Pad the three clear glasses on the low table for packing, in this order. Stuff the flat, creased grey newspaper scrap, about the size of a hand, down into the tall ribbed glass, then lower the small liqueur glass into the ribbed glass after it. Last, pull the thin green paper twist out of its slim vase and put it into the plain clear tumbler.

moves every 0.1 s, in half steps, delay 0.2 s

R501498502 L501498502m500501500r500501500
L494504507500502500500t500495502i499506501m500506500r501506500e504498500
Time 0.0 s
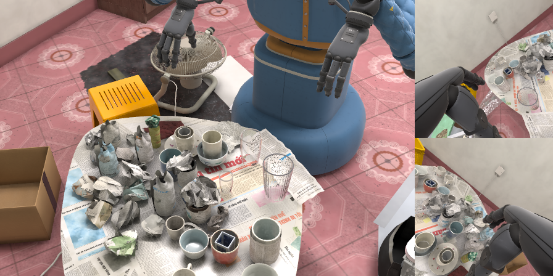C542 R474698557500600500445500417096t517487622i529606624m506607625r482607621e449686636 L574681500500600500555500584096t517513622i529394623m506393625r482393621e639690527

L485514517500506500500t500489502i499511501m500512500r501512500e516494502
L473530529500512500500t500495502i500502501m500502500r501506500e527488502
L460544540500518500500t500483503i499508502m500506500r500505500e532482500
L451554549500522500500t500497500i500504500r500502500e517496504
L445558555501524502500t500490501i499507501e492520512
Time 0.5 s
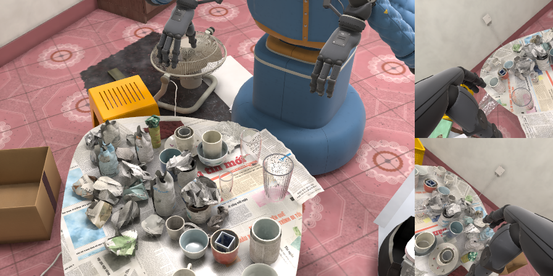C542 R474698557500600500445500417096t517487622i529606624m506607625r482607621e449686636 L569687505501600500561499580088t517505624i528400625m506400625r483402621e643688527

L442560559501526502500t500483500i500509500m500505500
L442560559498528501500t500504499i501495498m500501500
L440558559498530501500t500507499i501494499
L438556560501532502500t500513498i501495498m500498500
L438554560501532502500
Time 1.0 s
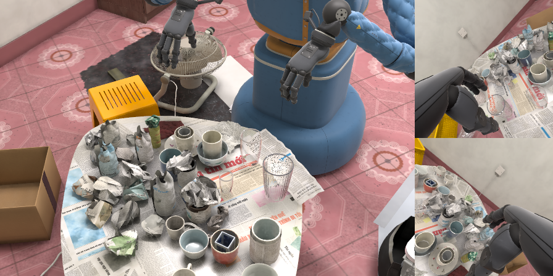C542 R474698557500600500445500417096t517487622i529606624m506607625r482607621e449686636 L553704520501600500579500562069t517493625i528408626m506407625r483404621e641693531

L438552560501534502500
L439546558500536500500
L441540557500536500500
L444532553501536502500
L450528551501536502500
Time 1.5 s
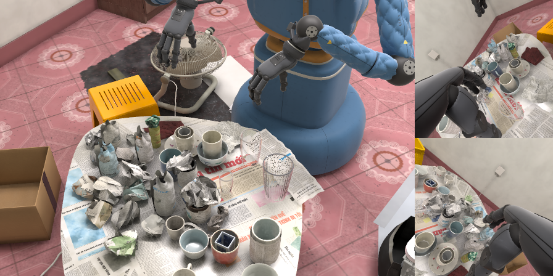C542 R474698557500600500445500417096t517487622i529606624m506607625r482607621e449686636 L534720538501600500596499529080t517502623i528405624m506405625r483404621e628702536

L450522551500534500500
L446518553500534500500
L444524553501536502500
L445532555501536502500
L448544552501536502500
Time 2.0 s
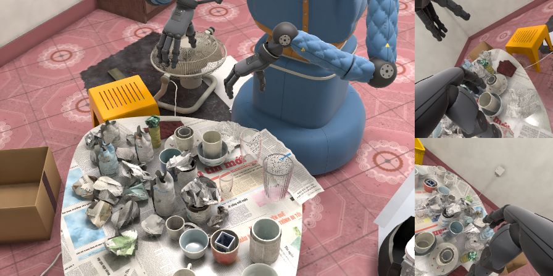C542 R474698557500600500445500417096t517487622i529606624m506607625r482607621e449686636 L520727551501600500600499499080t517502623i528405624m506405625r483404621e617704538

L455556543501536502500
L468568533500534500500
L478578524500534500500
L486582514501532502500
L494578507501528502500
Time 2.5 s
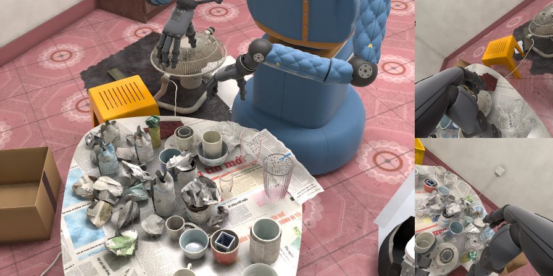C542 R474698557500600500445500417096t517487622i529606624m506607625r482607621e449686636 L508743563501600500593499464080t517502623i528405624m506405625r483404621e605705541

L501562502499522503500
L500540500499514503500
L501520502500506500500
L503504501500502500500
hold
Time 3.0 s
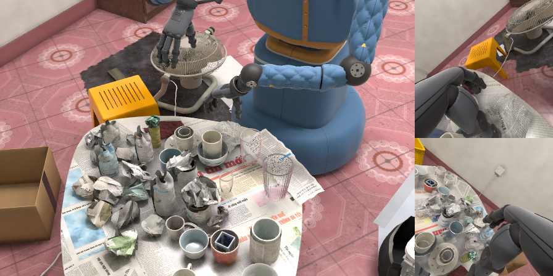C542 R474698557500600500445500417096t517487622i529606624m506607625r482607621e449686636 L506761564500600500584500445080t517502623i528405624m506405625r483404621e601705543

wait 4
L503496501
hold
hold
hold
R502504499e507516497 L501502502
R502520499e516546491 L501518502502500499500e496526502
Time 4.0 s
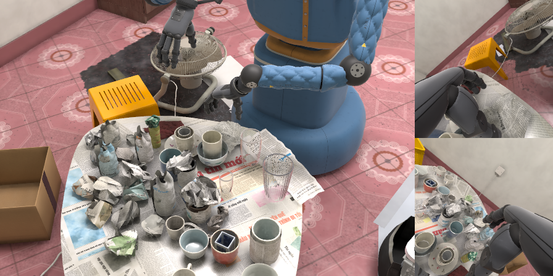C542 R474698557500600500445500417096t517487622i529606624m506607625r482607621e449686636 L507761564500600500583500445080t517502623i528405624m506405625r483404621e601705543

R500538500502500499500e521572487 L501536502e497548503
R500548500e522582486 L503548501e499556503
R502548499e523580488 L503548501500500500500e499554503
R503540501e519570488 L502540499e498552501
R503530503e516566482 L500532500e497548497
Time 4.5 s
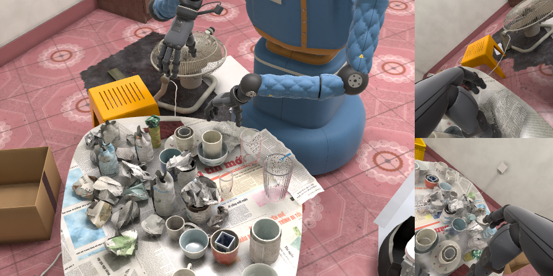C542 R474708557501600501445501417096t517487622i529606623m506607625r482607621e454700634 L507771565501600501583500445080t517502623i528405624m506405625r483404621e601714543

R503520503498500501500e516562476 L500522500498500501500e497546493
R503504501e509536479 L499504498e498530494
hold
hold
hold
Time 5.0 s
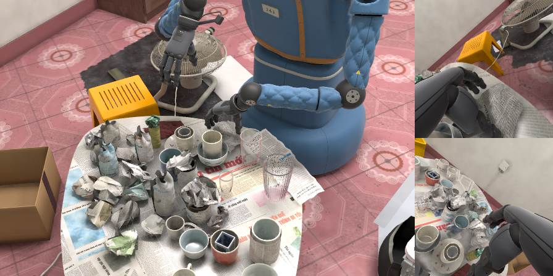C542 R474714557500600500445500416096t517487622i529606623m506607625r482607621e458716629 L507777564500600500583500445080t517502623i528405624m506405625r483404621e601727542

hold
hold
L502504499
L502508499
L504508498
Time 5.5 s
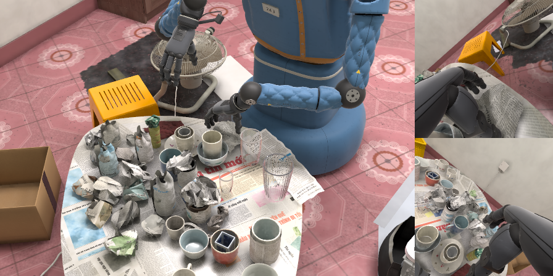C542 R474714557500600500445500416096t517487622i529606623m506607625r482607621e458716629 L507777564500600500583500445080t517502623i528405624m506405625r483404621e601727543

L504508498499500503500
R501496502 L503508497
L501508497
L501508497
L502508499
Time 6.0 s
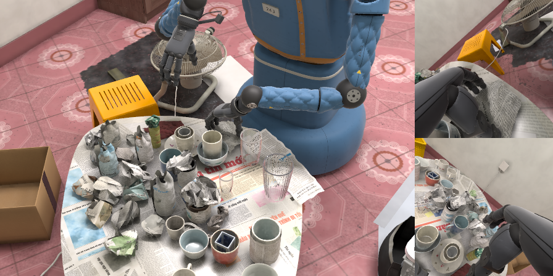C542 R474714557500600500445500416096t517487622i529606623m506607625r482607621e458716629 L507780563500600500583500445080t517502623i528405624m506405625r483404621e602727543

L502508499
L502508499
L502508499
L502508499
L501508502
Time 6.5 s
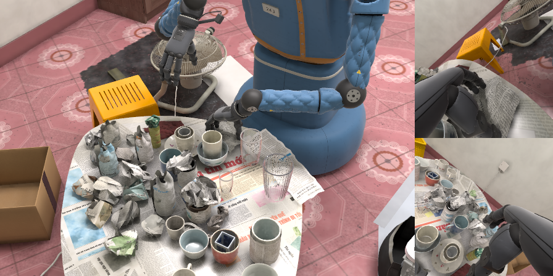C542 R474714557500600500445500416096t517487622i529606623m506607625r482607621e458716629 L507783563500600500583500445080t517502623i528405624m506405625r483404621e602727543

L501508502
L500508500
L502496499
Lt500499500
hold
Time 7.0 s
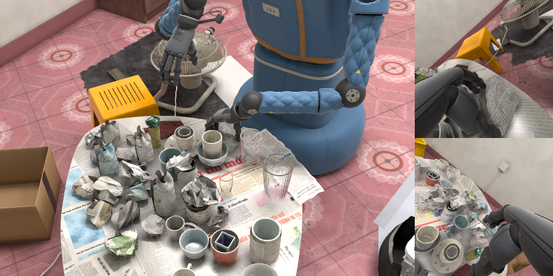C542 R474714557500600500445500416096t517487622i529606623m506607625r482607621e458716629 L507785563499600500583501445080t517502623i528405624m506406624r483404621e602728544

hold
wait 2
Lt500494500i499506500m500505500r500505500
Lt500488500i499512500m500511500r501510500
Lt500487500i499513500m500512500r501512500
Lt500488500i499513500m500512500r501512500
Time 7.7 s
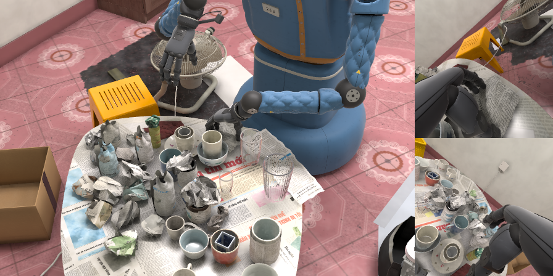C542 R474714557500600500445500416096t517487622i529606623m506607625r482607621e458716629 L507785563500600500583500445074t517499623i528409624m506407625r483407621e602728544

Lt500489500i499512500m500512500r501512500
Lt500490500i499512500m500512500r501512500
Lt500491500i499512500m500512500r501512500
Lt500491500i499512500m500512500r501512500
Lt500491500i499511500m500512500r501512500
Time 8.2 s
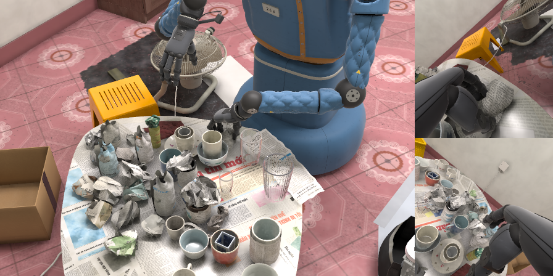C542 R474714557500600500445500416096t517487622i529606623m506607625r482607621e458716629 L507785563500600500583500445038t517482624i526429625m506426625r485427621e602728544

Lt500490500i499506500m500506500r500506500
Lt500492500i500502500r500505500
Lt501495499i500505499m500502499r501507500
Lt501490497i499510497m500506498r501508500
Lt501486495i499512496m500507498r501507499
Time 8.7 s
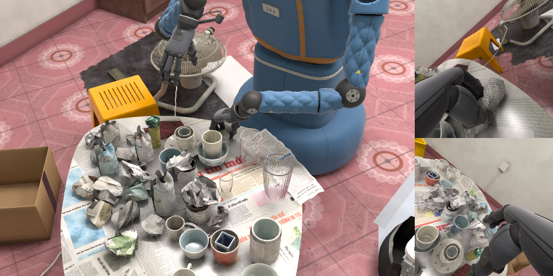C542 R474714557500600500445500416096t517487622i529606623m506607625r482607621e458716629 L507785563500600500583500445015t517470624i525439625m506438625r486439621e602728544

hold
Lt501491497m500503499
Lr500503500
Lm500502500
Lt501494499i500505499
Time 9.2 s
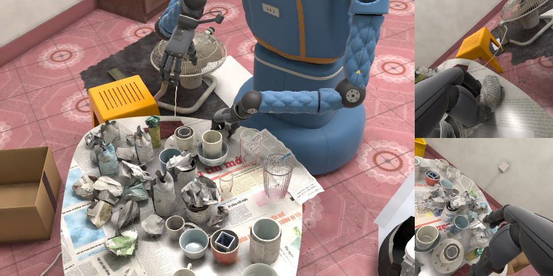C542 R474714557500600500445500416096t517487622i529606623m506607625r482607621e458716629 L507785563500600500583500445000t517463621i524447623m506444623r487446621e602728544

Lt501495499r500502499
Lt501497499r500503499
Lt500499500i500504499m500501500
Lt500500501i500502500m500500501
Lt500500501
L503494501500498500500t500498499i500503499m500501500r500502500
L502478499500492500500t501491497i499507498m500503499r500503500
L500456500500486500500t501487496i499509497m500504499
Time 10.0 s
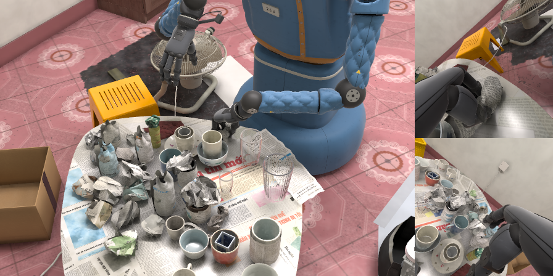C542 R474714557500600500445500416096t517487622i529606623m506607625r482607621e458716629 L507785563500600500583500445001t517464623i524448624m506446624r487449621e602728544

L502432499500480500500
L504416494500472500500
L507404486500468500500t501488496i499509497m500503499
L511400480500466500500t501488496
L513400475500464500500t501487496
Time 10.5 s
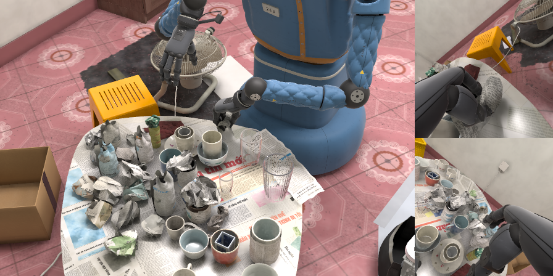C542 R474714557500600500445500416096t517487622i529606623m506607625r482607621e458716629 L508771562500600500591500459000t517463622i524449624m506449623r487451622e605728544

L515404472500466500500
L519414462499466498500i499509496
L525428451499464498500i499510496m500503499
L531446439500464500500
L536462431500464500500
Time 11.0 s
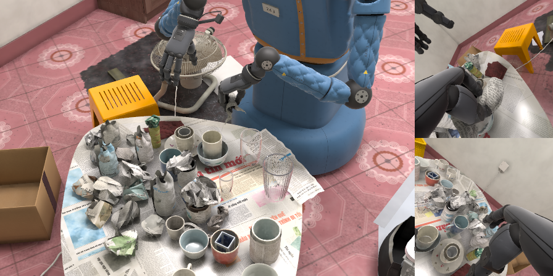C542 R474714557500600500445500416096t517487622i529606623m506607625r482607621e458716629 L512745554500600500600500492000t517463623i524449625m506450623r487452621e606727542

L542478420499466498500t501486495
L546486412499466498500
L547490409500464500500
L547492409500464500500
L547494409500466500500
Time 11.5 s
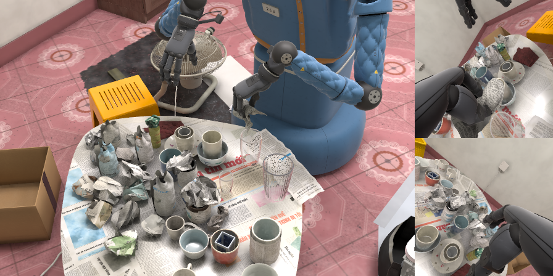C542 R474714557501600500445501416096t517487622i529606623m506607625r482607621e458716629 L522736533500600500596500527000t517463623i524449625m506450624r487452621e613725538

L547496409500468500500
L547502409499468498500
L543508415497468499500
L535514433497472499500
L526516453500476500500
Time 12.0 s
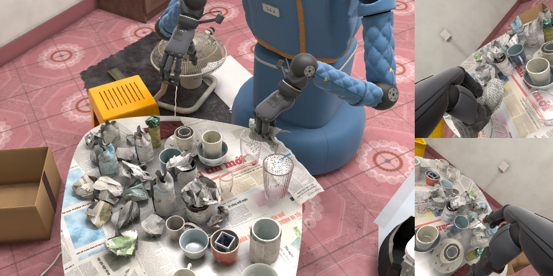C542 R474714557500600500445500416096t517487622i529606623m506607625r482607621e458716629 L535735507500600501582499557000t517463623i524449625m506450624r487452621e623722534

L517516469500482500500
L511514485498488501500
L504504494
hold
L500498500499500498500
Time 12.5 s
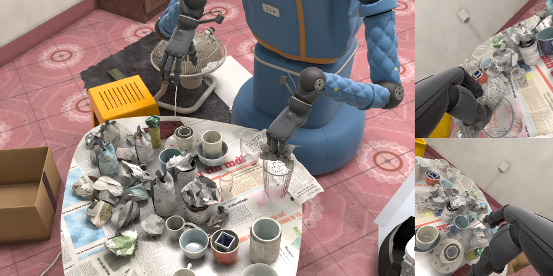C542 R474714557500600500445500416096t517487622i529606623m506607625r482607621e458716629 L542740494500600500569500572000t517463623i524449625m506450624r487452621e626722536

L501498502
hold
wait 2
L498496501
hold
hold
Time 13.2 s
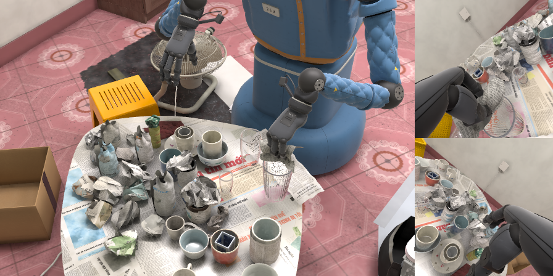C542 R474714557500600500445500416096t517487622i529606623m506607625r482607621e458716629 L542740494501600500569500573000t517463623i524449625m506450624r487452621e626722535

L500514504
L500530504501500502500
L502540504
L502544504
L500546504
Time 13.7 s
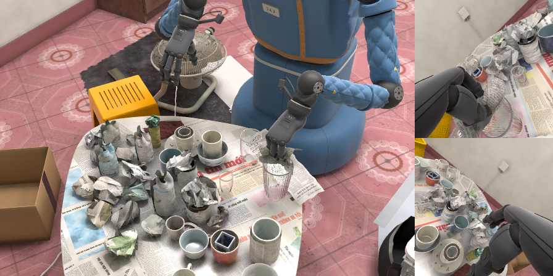C542 R474714557500600500445500416096t517487622i529606623m506607625r482607621e458716629 L541744494500600500569500573000t517463623i524449625m506450624r487452621e627723537

L501542502
L501536502
L503532503
L501514502t501490497i500505498m500500499r500497500
L503502501t501496499i500499499m500497500r499494500
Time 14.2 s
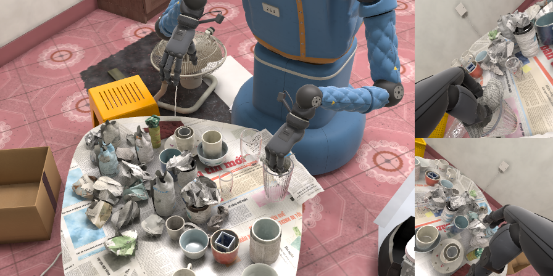C542 R474714557500600500445500416096t517487622i529606623m506607625r482607621e458716629 L541755495500600500569500572000t517463623i524449625m506450624r487452621e628725541

L504492500t500506501i501488501m500489501r499484501
L504482500t500502501i501493500m500494501r499493499
L502474499t500508501i501488500m500491500r500495500
L502472499t500502500i500497499m500498499r500498499
L502472499t500507500i501494500m500493500r499492500
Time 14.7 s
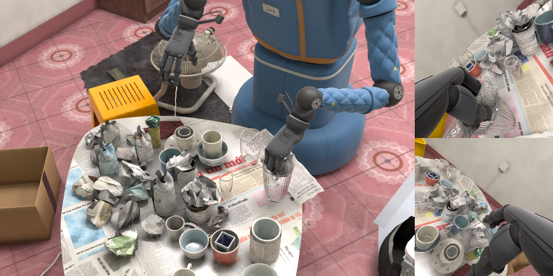C542 R474714557500600500445501416096t517487622i529606623m506607625r482607621e458716629 L541756495500600501569500572007t517465623i525442625m506441625r486440622e629726542

L500470500t500502500i500499500m500498500r500496500
L500466500t500507500i501494500m500493500r499493500
L501460502t500511500i501490500m500490500r499490500
L502458506t500515500i501485500m500486500r499490500
L507462512t500517500i502484500m500485500r499485500
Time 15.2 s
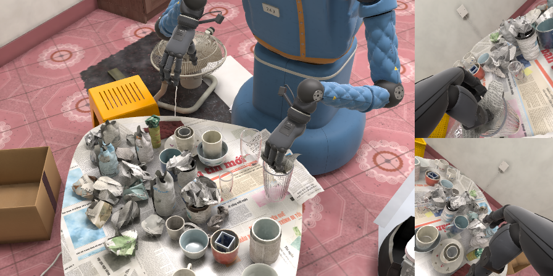C542 R474714557500600500445500416096t517487622i529606623m506607625r482607621e458716629 L542748495500600500569500573020t517471624i525435624m506435624r486434621e628724539

L518468523m500489500r499488500
L526476532
L527490534t500502500
L523500529m500499500
L514500518
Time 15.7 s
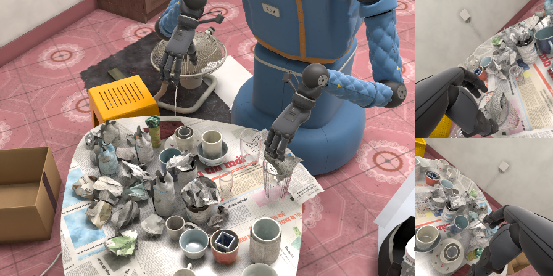C542 R474714557500600500445500416096t517487622i529606623m506607625r482607621e458716629 L545739499500600500569500573059t517491624i527416624m506416625r484416621e630723538

hold
hold
hold
L499512498
L498526496
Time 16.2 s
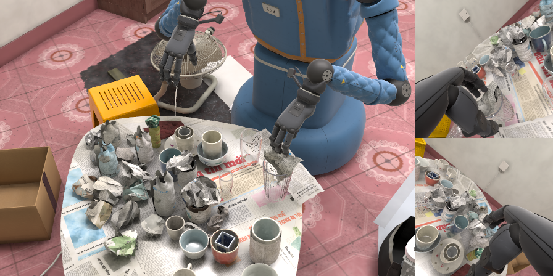C542 R474714557500600500445501416096t517487622i529606623m506607625r482607621e458716629 L548739503500600500569500573060t517491624i527416624m506415624r484415621e633724541

L499532498
L498534501
L501534502
L501532502
L501534502
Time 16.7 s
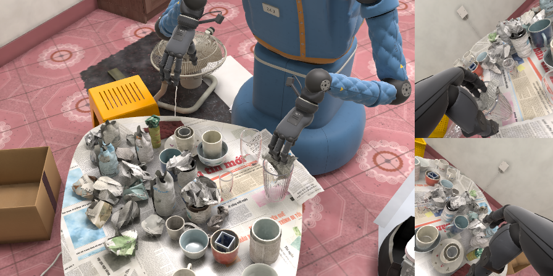C542 R474714557500600500445500416096t517487622i529606623m506607625r482607621e458716629 L548747502500600500569500572060t517491624i527416624m506415624r484415621e634725543

L501534502
L501532502
L501532502i500500501
L500532500e502502506
L501530502e502502504
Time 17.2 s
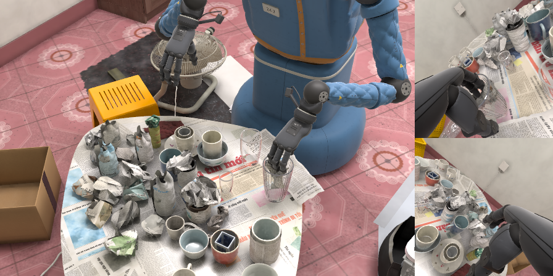C542 R474714557500600500445500416096t517487622i529606623m506607625r482607621e458716629 L548757503500600501569500573060t517491624i527415624m506415624r484414621e636726547

L501526502e500502506
L501518502
L501494502
L500470500i500501499
L500454500
